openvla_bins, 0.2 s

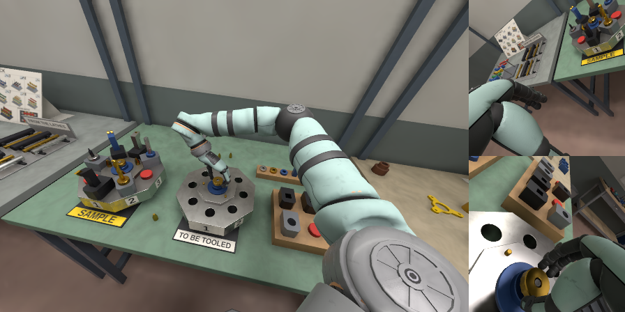R -58 83 535, -9 79 61, 87 35 -33, 37, tips 15 15 104, 21 64 105, 5 64 105. L -399 177 -9, -8 79 61, 58 53 -62, 81, tips 13 10 103, 18 -89 104, 3 -90 105. Base. Head -36 31. Camera 1369, 8 -79 -61

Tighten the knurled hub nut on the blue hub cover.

128 128 128 135 61 76 129 128 127 128 128 128 128 128 128 128 128 128 128 128 128 128 255 128 128 128 128 128 128 128 128 128 128 128 128 128 128
